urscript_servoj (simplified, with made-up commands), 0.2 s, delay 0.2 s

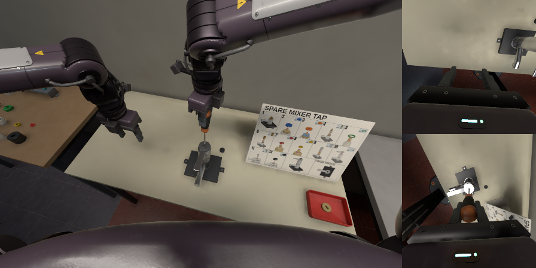R joints 135 9 -122 103 -58 38 -61, 445 -13 360, 0 -1 -100, 89 -46 1, 29. L joints 120 52 -123 114 -75 12 -46, 441 248 272, 0 0 -100, -25 -97 0, 60. Torso joints 855. Base. Head 0 55. Camera 128 2 735, 57 0 -82, 0 -100 0
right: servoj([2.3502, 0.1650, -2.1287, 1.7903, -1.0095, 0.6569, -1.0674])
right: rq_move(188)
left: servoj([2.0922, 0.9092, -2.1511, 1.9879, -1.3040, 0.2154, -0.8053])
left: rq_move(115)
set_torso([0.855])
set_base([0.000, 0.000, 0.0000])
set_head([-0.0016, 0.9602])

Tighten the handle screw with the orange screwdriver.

right: servoj([2.2363, 0.2067, -2.0074, 1.7584, -1.1739, 0.5813, -0.1966])
right: rq_move(255)
left: servoj([2.0922, 0.9091, -2.1514, 1.9869, -1.3041, 0.2158, -0.8065])
set_base([0.000, 0.000, 0.0003])
